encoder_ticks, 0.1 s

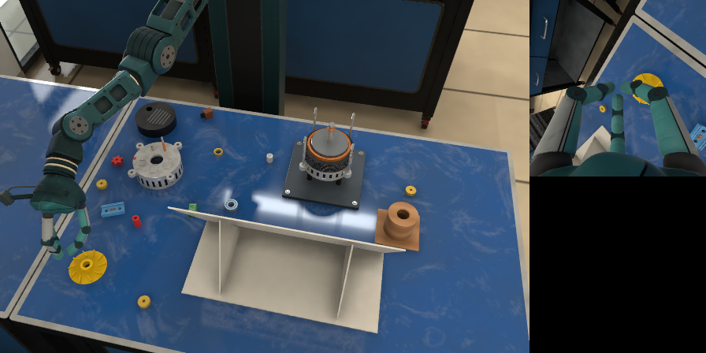R joints 16 62 32 45 -29 133, 823 -139 125, 54 5 -84, -84 -8 -54, 11, tips 0 -14 152, 12 7 152, -12 7 152. Torso joints 596. Base. Camera 1214 387 981, -61 -16 -78, -24 97 -1
2226,2750,2410,2555,1714,3561,11,0,-14,152,12,7,152,-12,7,152,596,0,0,2048

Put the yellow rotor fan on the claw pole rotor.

2226,2749,2421,2543,1707,3574,12,0,-14,152,13,7,152,-13,7,152,574,0,0,2048
